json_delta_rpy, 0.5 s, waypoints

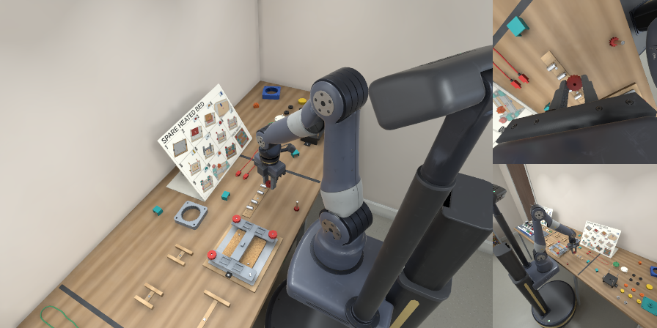R 356 -121 915, 1 -1 -100, -95 31 -2, 28. Base. Camera 13 554 1753, 39 -60 -70, -87 -49 -6

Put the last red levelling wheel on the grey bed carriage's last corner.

{"arm": {"position": {"x": -36.3, "y": 123.7, "z": -0.5}, "rotation": {"roll": 0.0, "pitch": 0.2, "yaw": 52.4}, "grip": 0.00}, "base": {"forward": -0.1, "left": 0.0, "turn_left": 0.0}}
